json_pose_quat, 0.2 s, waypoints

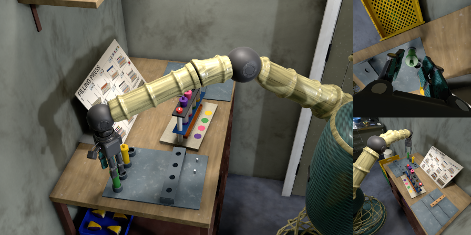R 877 193 132, -1 -1 -100, 82 -58 -1, 48. Camera 405 997 1140, 21 -72 -66, -97 -25 -3
{"arm": {"position": [0.877, 0.193, 0.132], "rotation": [0.000, 0.887, 0.461, -0.006], "gripper": 0.048}}

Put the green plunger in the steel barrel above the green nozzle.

{"arm": {"position": [0.876, 0.193, 0.116], "rotation": [0.001, 0.887, 0.461, -0.006]}}
